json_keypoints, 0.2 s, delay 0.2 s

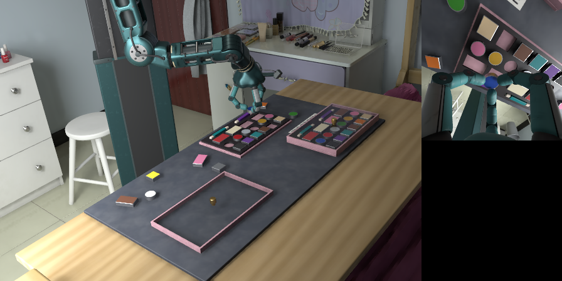R 129 347 66, -1 2 -100, 58 -81 -2, 24, tips 0 -22 136, 17 10 136, -17 10 136. Base. Camera 1492 -46 730, -87 16 -47, 23 97 -10
{"arm": {"points": [130.6, 344.9, 185.5, 116.4, 365.2, 66.1, 142.1, 329.6, 65.0], "thumb": [0.0, -21.7, 136.2], "index": [17.1, 9.9, 136.4], "middle": [-16.8, 9.7, 136.0]}, "base": [0.0, 0.0, 0.000]}

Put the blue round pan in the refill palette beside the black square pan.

{"arm": {"points": [207.4, 273.3, 178.5, 196.9, 286.9, 58.8, 215.4, 264.5, 58.2], "thumb": [0.0, -16.7, 133.3], "index": [12.1, 3.9, 131.4], "middle": [-11.8, 3.7, 132.1]}, "base": [0.1, 0.0, 0.000]}
